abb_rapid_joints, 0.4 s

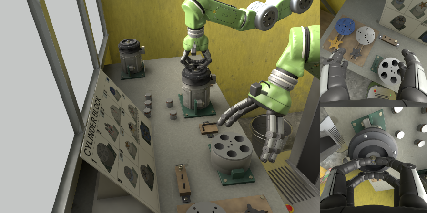R joints -8 1 64 48 95 165 136, 524 -174 175, -8 -16 -98, 89 -46 0, 7, tips 18 -12 131, 18 11 131, -18 5 129, -18 -5 129. L joints 10 -6 42 89 143 113 -124, 592 290 199, 54 9 -84, 21 -98 3, 126, tips 18 74 147, 18 -74 147, -18 -74 147, -18 74 147. Torso joints 778. Base. Camera 899 690 637, -19 -80 -57, -96 29 -8
T_ROB_R: MoveAbsJ [-7.7,0.9,64.2,47.9,95.1,165.2,135.6], vmax, fine, tool0;
T_ROB_R: g_MoveTo 7.3;
T_ROB_R: Set_thumb [18.0,-12.0,130.7];
T_ROB_R: Set_index [18.4,11.2,130.6];
T_ROB_R: Set_middle [-18.4,5.1,129.1];
T_ROB_R: Set_ring [-18.4,-5.2,128.8];
T_ROB_L: MoveAbsJ [10.3,-6.1,42.4,89.3,143.3,112.9,-124.4], vmax, fine, tool0;
T_ROB_L: g_MoveTo 126.1;
T_ROB_L: Set_thumb [18.4,74.0,146.6];
T_ROB_L: Set_index [18.4,-74.1,146.5];
T_ROB_L: Set_middle [-18.4,-74.1,146.5];
T_ROB_L: Set_ring [-18.4,74.1,146.5];
Set_torso [778.2];
Set_base [0.0,0.0,0.0];

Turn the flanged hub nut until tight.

T_ROB_R: MoveAbsJ [-7.0,0.4,68.7,41.7,97.3,165.2,153.7], vmax, fine, tool0;
T_ROB_R: g_MoveTo 0.0;
T_ROB_R: Set_thumb [18.3,2.5,119.8];
T_ROB_R: Set_index [20.4,-11.0,115.2];
T_ROB_R: Set_middle [-18.4,-13.7,115.9];
T_ROB_R: Set_ring [-18.4,13.6,115.4];
T_ROB_L: MoveAbsJ [10.3,-6.3,42.5,89.5,143.2,113.0,-124.5], vmax, fine, tool0;
Set_base [-0.2,0.1,0.0];
